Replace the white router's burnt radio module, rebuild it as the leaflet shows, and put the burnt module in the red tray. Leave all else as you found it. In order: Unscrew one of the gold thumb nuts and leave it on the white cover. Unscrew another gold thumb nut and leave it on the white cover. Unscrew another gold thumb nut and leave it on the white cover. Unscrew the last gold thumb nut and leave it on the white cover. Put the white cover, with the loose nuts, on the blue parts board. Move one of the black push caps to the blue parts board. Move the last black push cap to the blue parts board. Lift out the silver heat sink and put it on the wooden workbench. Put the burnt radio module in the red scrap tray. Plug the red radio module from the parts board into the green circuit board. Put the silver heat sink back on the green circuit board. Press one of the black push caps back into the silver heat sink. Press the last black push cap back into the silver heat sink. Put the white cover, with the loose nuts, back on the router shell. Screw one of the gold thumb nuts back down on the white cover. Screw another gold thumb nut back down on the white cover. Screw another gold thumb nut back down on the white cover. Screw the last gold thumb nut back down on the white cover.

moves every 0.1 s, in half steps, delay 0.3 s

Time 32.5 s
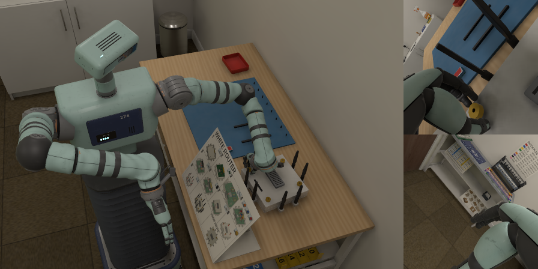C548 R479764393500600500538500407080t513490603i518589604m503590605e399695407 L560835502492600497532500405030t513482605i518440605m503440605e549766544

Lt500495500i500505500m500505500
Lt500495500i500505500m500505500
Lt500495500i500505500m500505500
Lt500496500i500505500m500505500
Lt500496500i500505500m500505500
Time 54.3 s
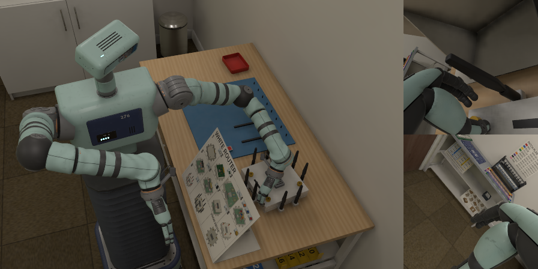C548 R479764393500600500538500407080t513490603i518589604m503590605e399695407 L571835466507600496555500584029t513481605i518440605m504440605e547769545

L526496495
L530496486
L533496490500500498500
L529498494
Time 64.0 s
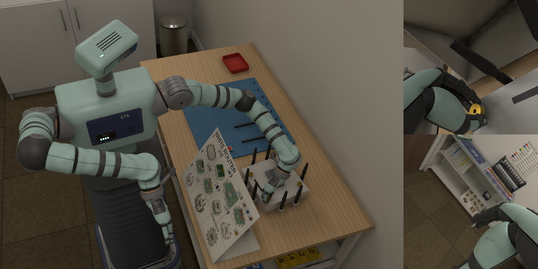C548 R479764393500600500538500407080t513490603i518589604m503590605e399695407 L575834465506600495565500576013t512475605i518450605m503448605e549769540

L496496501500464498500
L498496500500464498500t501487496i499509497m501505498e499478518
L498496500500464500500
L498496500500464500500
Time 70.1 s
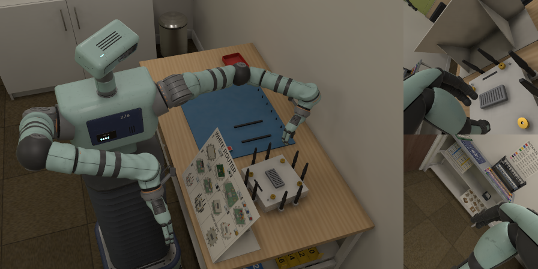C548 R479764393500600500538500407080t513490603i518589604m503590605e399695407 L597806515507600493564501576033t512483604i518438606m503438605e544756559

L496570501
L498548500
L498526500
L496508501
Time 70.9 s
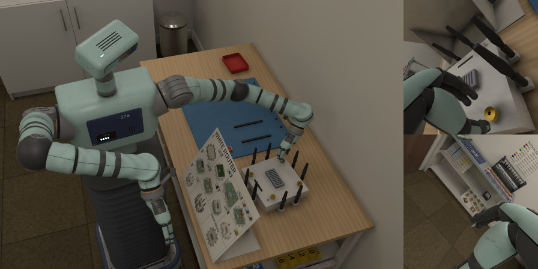C548 R479764393500600500538500407080t513490603i518589604m503590605e399695407 L597828515508600494564500576033t512483604i518438606m503438605e543769553

L496526503
L496530501
L496528501
L498516500
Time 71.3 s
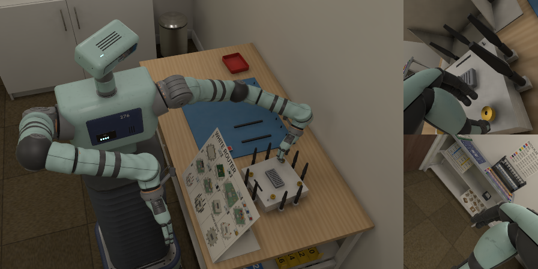C548 R479764393500600500538500407080t513490603i518589604m503590605e399695407 L597832515507600494564500577033t512483604i518438606m503438605e543771551

hold
hold
Lt501497500i499504500m500503500
Lt501495500i499506500m500505500
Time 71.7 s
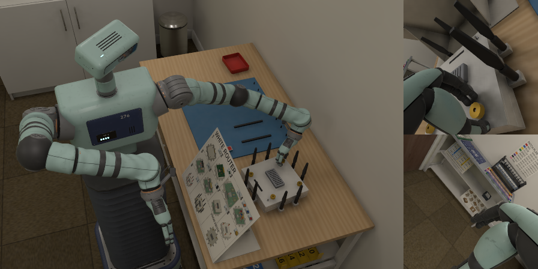C548 R479764393500600500538500407080t513490603i518589604m503590605e399695407 L597835515507600494564500577033t512483604i518438606m503438605e543773549

Li500506500m500505500
L496496501t500496500i500506500m500505500
Lt500496500i500506500m500505500
Lt500496500i500506500m500505500
Lt500496500i500503500m500505500
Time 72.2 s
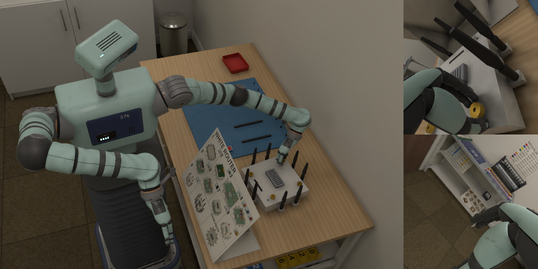C548 R479764393500600500538500407080t513490603i518589604m503590605e399695407 L597835515508600494564500577024t513479604i518443606m503442605e543773549

Lt500496500i500501499m500505500
Lt500499500i500504499m500501500
Lt500494498i500507498m500502499
Lt501490497i499511497m500503498
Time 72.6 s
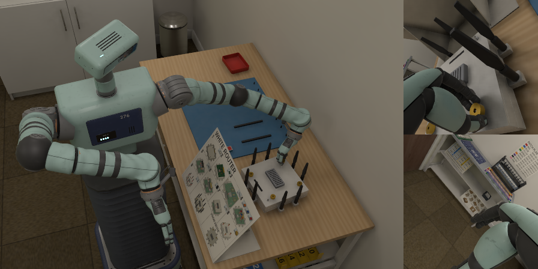C548 R479764393500600500538500407080t513490603i518589604m503590605e399695407 L597835515508600494564500577016t513475605i518447606m503448606e543773549

Lt501488496i499511497m501504498
L498496502500498500500t501491497i499509497
L498496500500484500500t501490497i499510497
L498496500500470500500t501491497i499509497
L498496502500464500500t501490497m500504498
L498496502500462500500t501488496i500510496
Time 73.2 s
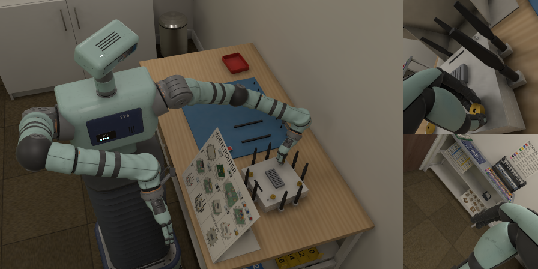C548 R479764393500600500538500407080t513490603i518589604m503590605e399695407 L597835515508600494563500578014t513474604i518448606m504448605e542773551

L498496500500462498500i500512496
L498496500500464498500i499511496
L496496501498464500500
L498496500498466500500t502488497m500505498e482494526
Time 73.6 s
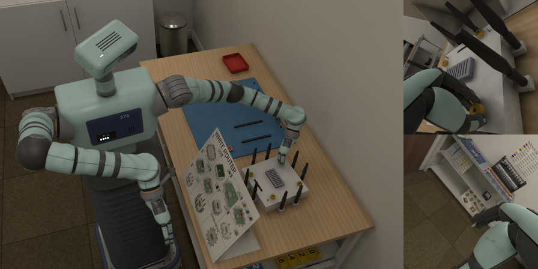C548 R479764393500600500538500407080t513490603i518589604m503590605e399695407 L597835515509600497540500592013t513474604i518448606m504448605e537774558

L498496500500478500500
hold
L498496502
Lt501492498i500508498m500502499
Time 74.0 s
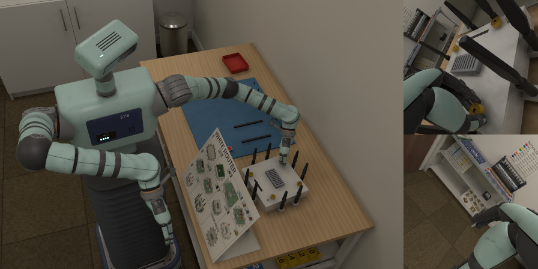C548 R479764393500600500538500407080t513490603i518589604m503590605e399695407 L597835515509600499515500599013t513474604i518449605m503448605e533773563

Lt500493498i500506498
Lt500498500i500502500m500501500
Lt500501500i499500500m501500500
Lt500501500i499499500m500499500
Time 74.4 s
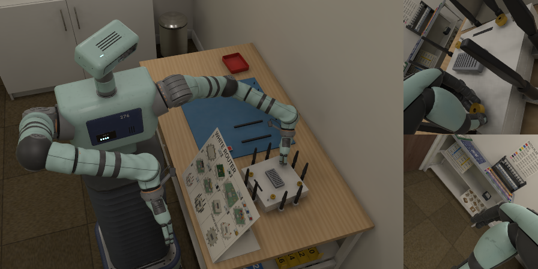C548 R479764393500600500538500407080t513490603i518589604m503590605e399695407 L597835515509600499514500599015t514475605i518447606m503448605e533773563

Lt500502500i499499500m500498500
Lt500503500i500498500m500498500
Lt500506500i500494499m500494500
Li500492499m500493500
Lt499503500m500495500
Li500498500
L498496498
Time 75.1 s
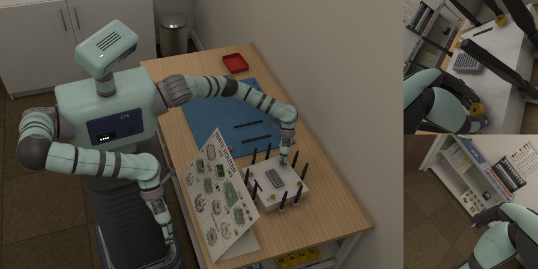C548 R479764393500600500538500407080t513490603i518589604m503590605e399695407 L597835515509600499514500599024t513479605i518443606m503443605e533773563

L506494487
L510492476
L493492483
L473494497
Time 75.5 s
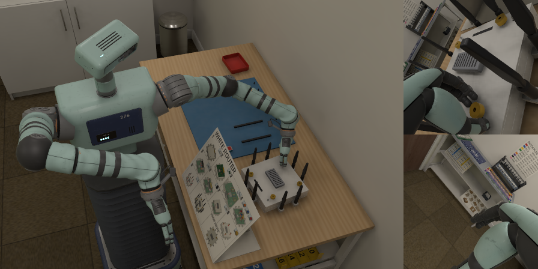C548 R479764393500600500538500407080t513490603i518589604m503590605e399695407 L597835515509600499514500599030t513481605i518439605m503440605e534773562

L468496502
L474494505t503494499
L485496517t503494499
L498498531t501497500
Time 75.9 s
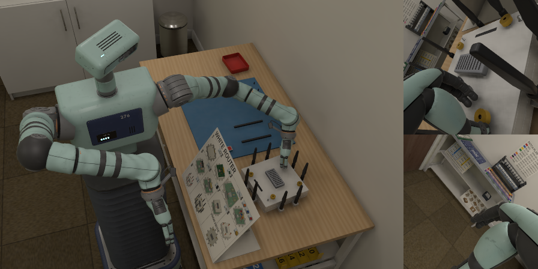C548 R479764393500600500538500407080t513490603i518589604m503590605e399695407 L595835512510600499514500599034t511486605i518439605m503440605e532773565

L509498529t500500501
L516496519t499501500
L524496508
L531496502m500503499
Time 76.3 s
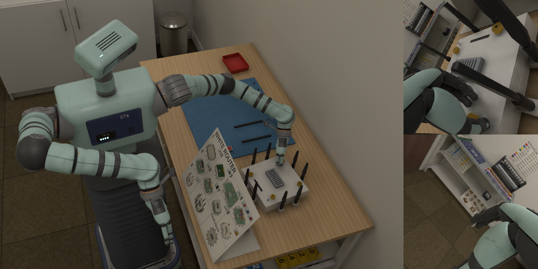C548 R479764393500600500538500407080t513490603i518589604m503590605e399695407 L593835516510600499514500599028t513480604i518439605m503440605e531773566

L534496506m500504499
L530496509i499504499
L509498496i499506499
L490498478i500506499
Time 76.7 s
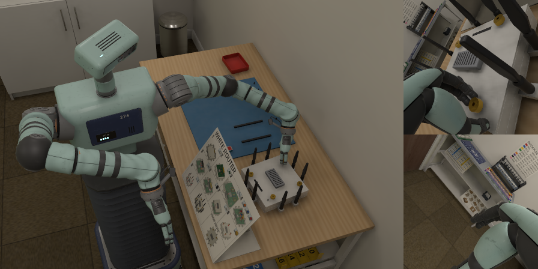C548 R479764393500600500538500407080t513490603i518589604m503590605e399695407 L599835517509600498514500599032t513481604i518435606m503439605e535773561

L480496467i500501500
L476494470m500499500
L470494483
L465496496
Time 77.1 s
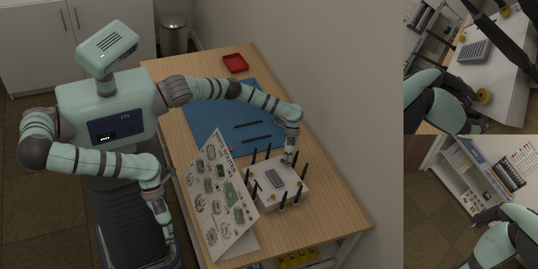C548 R479764393500600500538500407080t513490603i518589604m503590605e399695407 L601835515509600499514500599028t513481604i518441605m503440605e536773560

L468496504t503497500
L475496507t504494500
L487496517t503494500
L497496529t501498500
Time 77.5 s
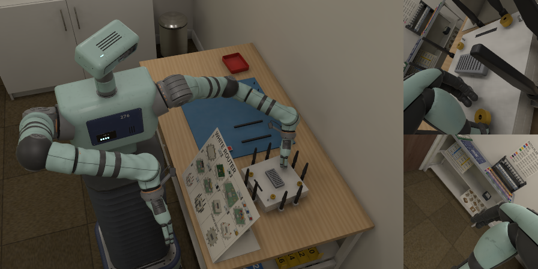C548 R479764393500600500538500407080t513490603i518589604m503590605e399695407 L595835512510600499514500599034t510486604i518440605m503439605e532773565

L508496529
L514498520t499501500
L524498508
L533496502m500503499
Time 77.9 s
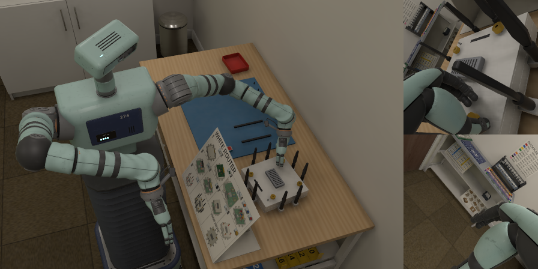C548 R479764393500600500538500407080t513490603i518589604m503590605e399695407 L593835516510600499514500599029t514481604i518440605m503439605e530773566

L534496506m500504499
L530496509m500502500
L511496496i500506499
L490496478i500506500
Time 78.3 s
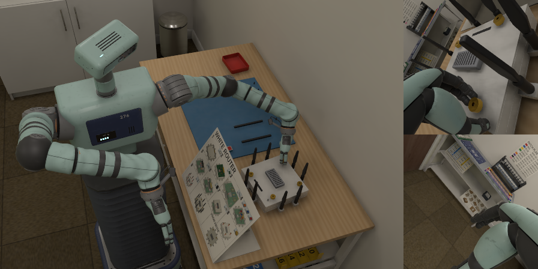C548 R479764393500600500538500407080t513490603i518589604m503590605e399695407 L599835517509600498514500599032t513481605i518435606m503439605e535773561

L478496468i500501500
L474496468
L470496483
L467496498i500499500
